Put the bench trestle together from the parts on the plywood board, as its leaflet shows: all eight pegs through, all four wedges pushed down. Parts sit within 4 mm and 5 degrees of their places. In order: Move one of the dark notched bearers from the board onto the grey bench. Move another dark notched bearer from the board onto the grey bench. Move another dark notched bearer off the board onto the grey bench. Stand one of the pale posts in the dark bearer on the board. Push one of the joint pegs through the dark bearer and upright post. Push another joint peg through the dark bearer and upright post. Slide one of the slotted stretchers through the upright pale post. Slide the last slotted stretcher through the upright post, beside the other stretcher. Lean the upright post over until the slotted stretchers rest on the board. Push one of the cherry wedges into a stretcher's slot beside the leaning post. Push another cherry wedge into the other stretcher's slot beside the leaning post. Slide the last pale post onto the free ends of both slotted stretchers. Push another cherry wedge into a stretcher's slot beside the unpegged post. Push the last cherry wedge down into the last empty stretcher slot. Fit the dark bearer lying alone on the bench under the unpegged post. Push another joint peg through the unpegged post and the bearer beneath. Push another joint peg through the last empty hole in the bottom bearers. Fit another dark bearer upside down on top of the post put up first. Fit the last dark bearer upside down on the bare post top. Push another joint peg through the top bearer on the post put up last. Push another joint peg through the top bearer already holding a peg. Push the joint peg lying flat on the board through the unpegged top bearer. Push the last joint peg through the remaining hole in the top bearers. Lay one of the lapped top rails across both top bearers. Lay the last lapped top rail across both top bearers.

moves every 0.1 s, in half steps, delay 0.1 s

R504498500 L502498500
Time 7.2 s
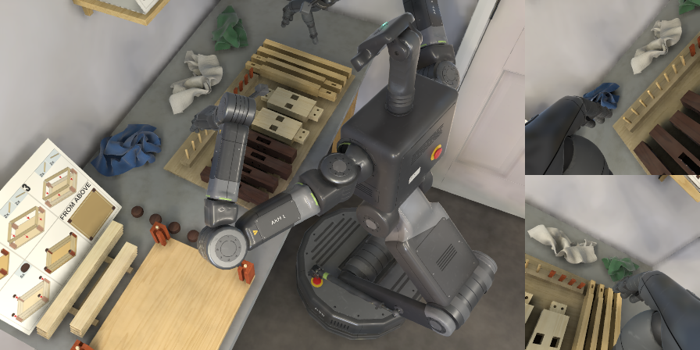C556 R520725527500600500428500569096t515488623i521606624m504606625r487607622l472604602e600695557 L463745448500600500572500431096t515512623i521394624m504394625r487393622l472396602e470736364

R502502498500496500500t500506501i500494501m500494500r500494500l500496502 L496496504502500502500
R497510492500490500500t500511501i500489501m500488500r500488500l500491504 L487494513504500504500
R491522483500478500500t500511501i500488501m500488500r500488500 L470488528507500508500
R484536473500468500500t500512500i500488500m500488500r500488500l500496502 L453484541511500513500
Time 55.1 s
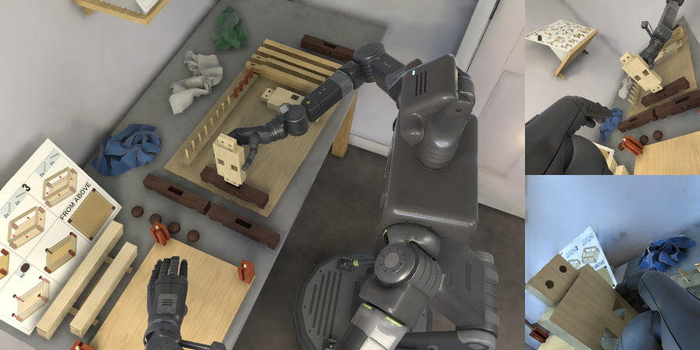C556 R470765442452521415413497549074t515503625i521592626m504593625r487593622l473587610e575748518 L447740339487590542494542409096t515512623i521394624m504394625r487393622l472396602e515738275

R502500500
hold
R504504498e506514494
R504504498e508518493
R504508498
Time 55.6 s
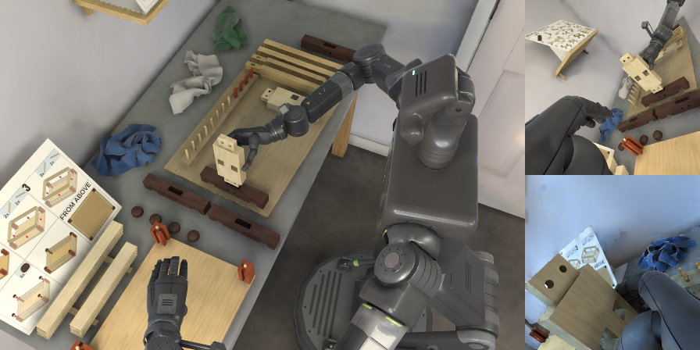C556 R470766441452521415413497549074t515503625i521592626m504592625r487593622l473588610e576751517 L447740339487590542494542409096t515512623i521394624m504394625r487393622l472396602e515738275

R502506500
R502506502
R502506502498500500500e508514493
R502508502e507518491
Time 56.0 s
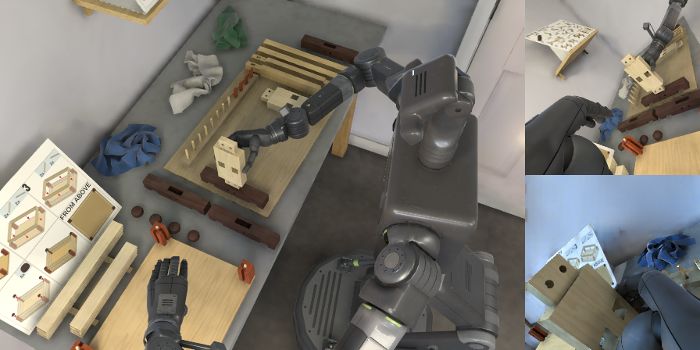C556 R470768441452521415413497549074t515503625i521592626m504592625r487593622l473588610e577753516 L447740339487590542494542409096t515512623i521394624m504394625r487393622l472396602e515738275

R500508502498502498500e505516492
R500508502e504512494
R500508502498500498500e504510494
R500510502e504512494
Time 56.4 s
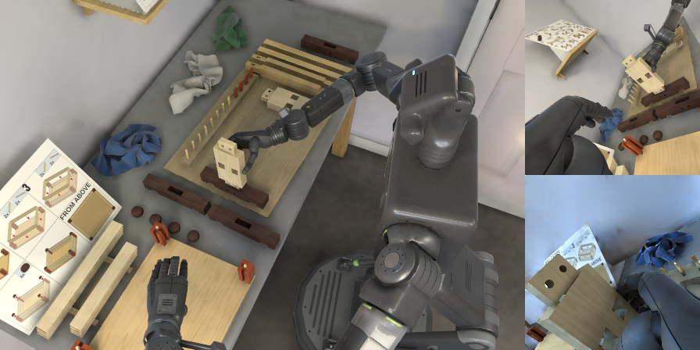C556 R470770442452521415413499549074t515503625i521592626m504592625r487593622l473588610e578756515 L447740339487590542494542409096t515512623i521394624m504394625r487393622l472396602e515738275

R500508502500500498500e503512492
R500510502e505514492
R502510500
R502510500
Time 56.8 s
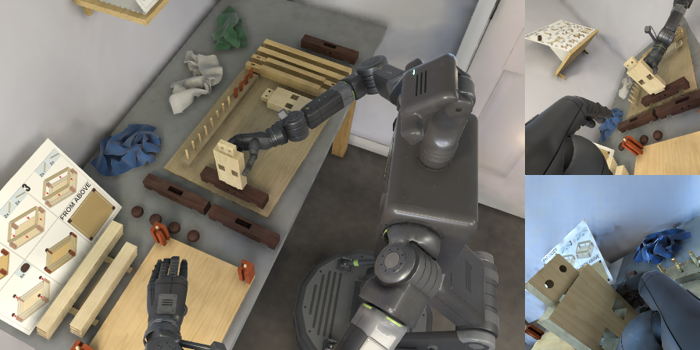C556 R469772442452521415413500549074t515503625i521592626m504592625r487593622l473588610e579758513 L447740339487590542494542409096t515512623i521394624m504394625r487393622l472396602e515738275

R502508500
R502510502
R502508502e507518489
R502508502e507518489
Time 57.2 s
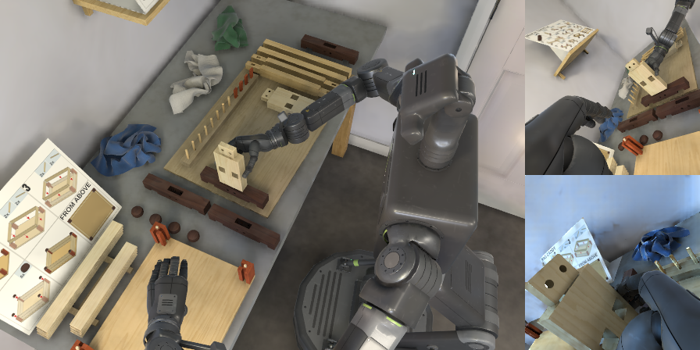C556 R469775442452521415413500549074t515503625i521592626m504592625r487593622l473588610e580760512 L447740339487590542494542409096t515512623i521394624m504394625r487393622l472396602e515738275

R502506500e503512492
Re502504498
hold
hold
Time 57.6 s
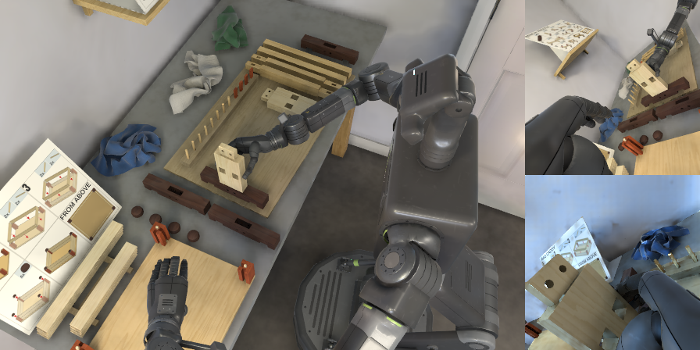C556 R470775442452521415413499549074t516503625i521592626m505593625r487593622l473588610e580762511 L448740339487590542494542409096t515512623i521394624m504394625r487393622l472396602e515738275

hold
Rt500522499i499489500m500493499
Rt500508500i500496500m500498500r500499500l500501500
Rt500499500i500501500m500501500r500501500
Rt500499500i500501500m500501500r500501500l500501500
Rt500499500i500502500m500502500r500502500l500502499
R502500500t500498500i500502500m500502500r500503500l500502499
Rt500494500i500506500m500505500r500506500l499507497
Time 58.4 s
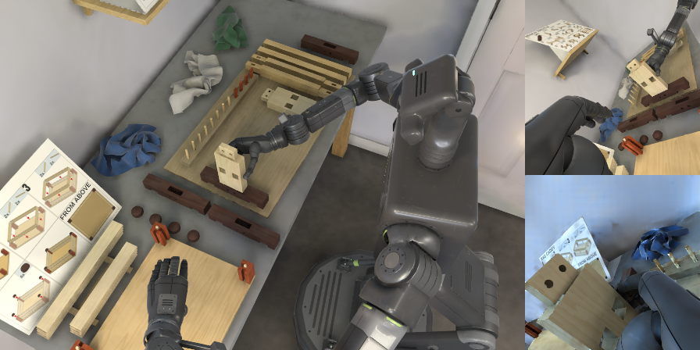C556 R470776442452521415413500549080t516500624i521595625m504595625r487595622l473588610e580762511 L448740339487590542494542409096t515512623i521394624m504394625r487393622l472396602e515738275

R500500502t500494500l500508497
R500498502i500502500
Rl499507497
Rl498506497
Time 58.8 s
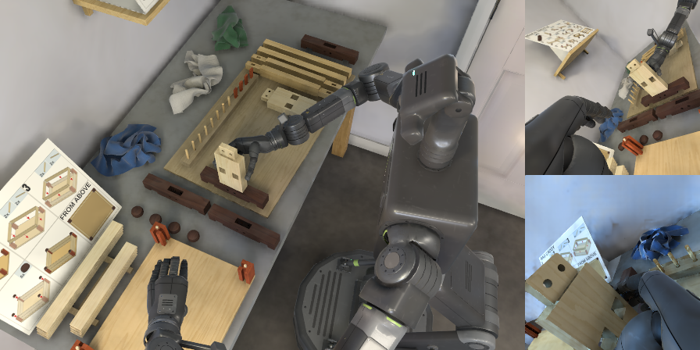C556 R469776442452521415413500549090t515494624i521599626m504599625r487600622l473595607e580762511 L447740339487590542494542409096t515512623i521394624m504394625r487393622l472396602e515738275

hold
Rl499504498
R502498504
R505498508
R511494519
R518492529
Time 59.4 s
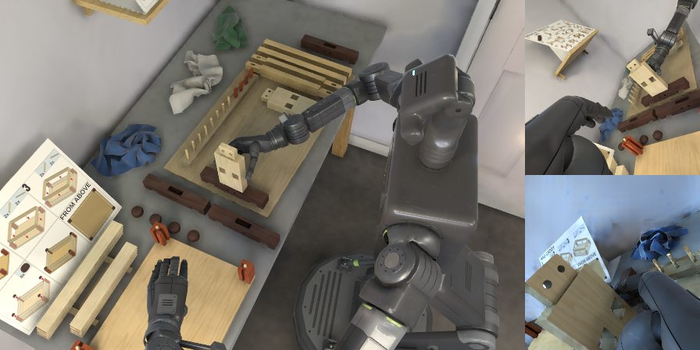C556 R470775443452521415413500549090t515494624i521599626m504599625r487600622l473597606e581761512 L447740339487590542494542409096t515512623i521394624m504394625r487393622l472396602e515738275

R525488540
R527488542
R523488537
R516492525
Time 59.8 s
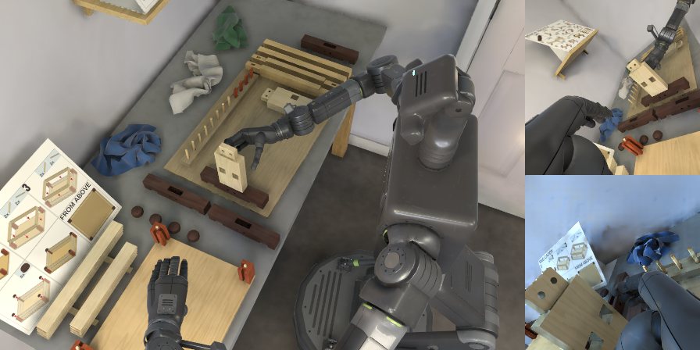C556 R475773451452521415413500549090t515494624i521599626m504599625r487600622l473597606e588757515 L448740339487590542494542409096t515512623i521394624m504394625r487393622l472396602e515738275

R507496514
R502498506 L500498500
hold
R500498502
hold
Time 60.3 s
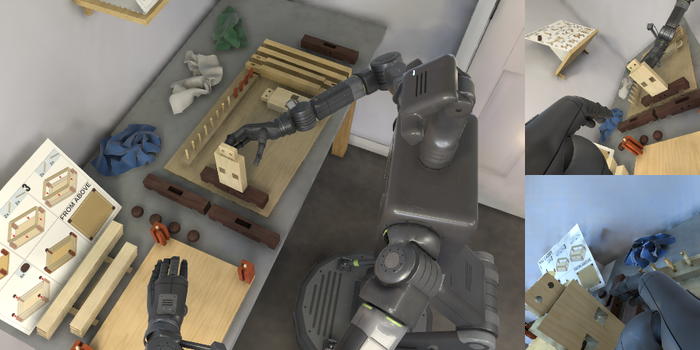C556 R476773452452521415413500549090t515494624i521599626m504599625r487600622l473597606e589756516 L447740339487590542494542409096t515512623i521394624m504394625r487393622l472396602e515738275

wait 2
Rt500499500i499501500m500494500r500499500
Rt499497500i497503500m500472493r500481499l500497501
Rt500496499i496505499m501451472r501452483l503467501
Rt500496499i495504499m501456457r502445458l506445481
Rt500497499i497502499m503477463r502466452l505453458
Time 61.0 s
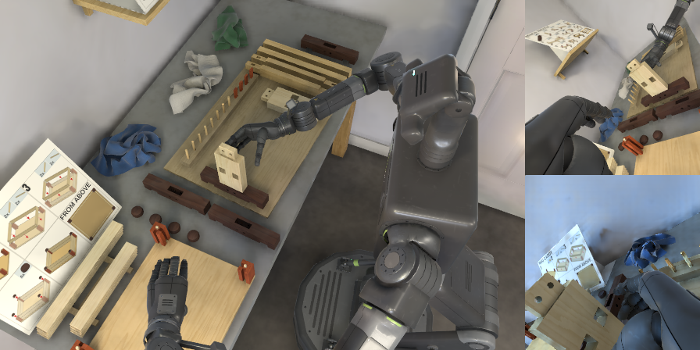C556 R476773452452521415413500549073t515490623i517604624m505550597r488551602l477559606e589756516 L447740339487590542494542409096t515512623i521394624m504394625r487393622l472396602e515738275

Rm501494482r501489468l502480455
Rm500498493l501497476
Rm500499495
Rr501500498l501500498
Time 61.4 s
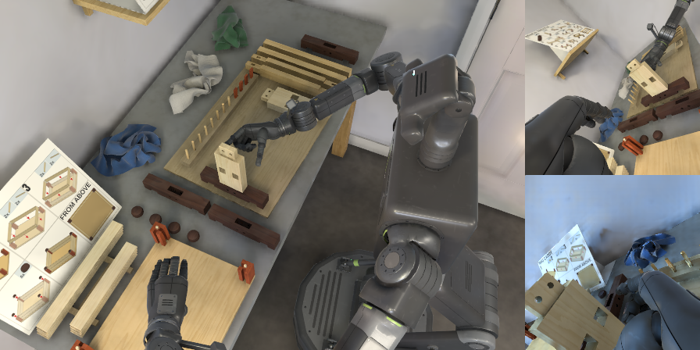C556 R476773452452521415413500549072t515488623i515605624m506543577r489540570l479538563e589756516 L447740339487590542494542409096t515512623i521394624m504394625r487393622l472396602e515738275

Rr501500498
Rr500500498l500500498
R500498502502500502500t500510502i499491502r500500497l500501498
R494500502508498501500t500515502i499485502
R486500505520494503500t500515501i500485501l500500499
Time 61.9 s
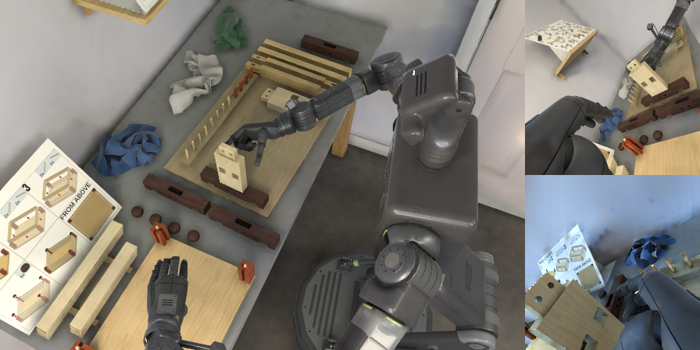C556 R475773452452522415413498549058t515497625i515596626m506543575r490540567l479539560e589756516 L448740339487590542494542409096t515512623i521394624m504394625r487393622l472396602e515738275

R477500510532488504500t500510500i500490500
R471500512545486507500t500509499i500491499
R465500512553484506500t500512500i500490500
R463500513557482508500t500512500i500489500
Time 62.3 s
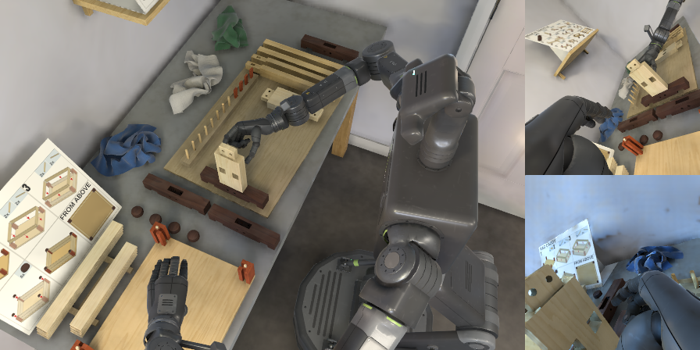C556 R470774454458543420409482538037t515511624i515582625m506543575r490540566l479539559e579744521 L447740339487590542494542409096t515512623i521394624m504394625r487393622l472396602e515738275

R459500515559482508500t500511500i500488500
R461502513561480508500t500509500i500487500e424404505
R461500511561480508500t500509500i500494500
R461500511561482508500t500508500i500494500
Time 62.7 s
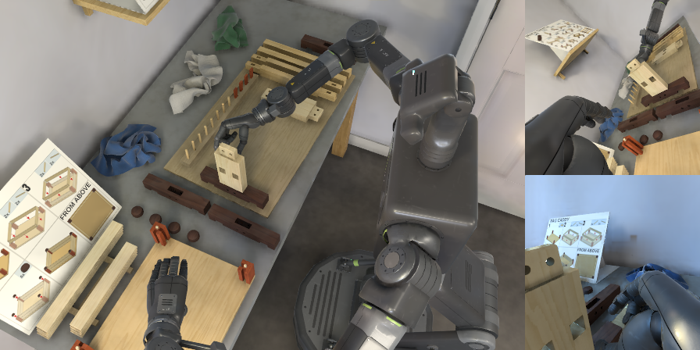C556 R462776457464570438407466515017t515523625i515568626m506543575r490540566l479539559e565727522 L447740339487590542494542409096t515512623i521394624m504394625r487393622l472396602e515738275

R463502511561482508500t501505499i501491498m500500499
R463502511561482508500t500501500i500497500m500501500
R462504509561482508500t500503499i500497499
R462504509559482508500t501512497i502490497m500500498r500501498l500501498
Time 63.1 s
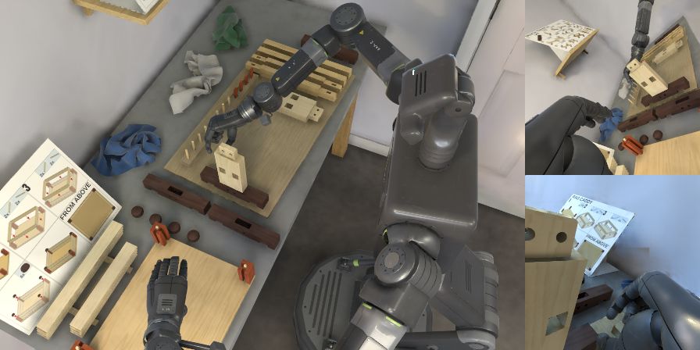C556 R454778460465588466409460489010t515528624i516563625m506544574r490540566l479539559e552712517 L447740339487590542494542409096t515512623i521394624m504394625r487393622l472396602e515738275

R462504509561482508500t500501500i500499500m500499500r500501500l501500500
R464506508559482506500t500504499i500496499m500500499r500500499l500500499e434428444 Le500500500
R464506506559482508500t499495502i498507502m500500501r500500501l500500501
R464506508559482508500l500500501
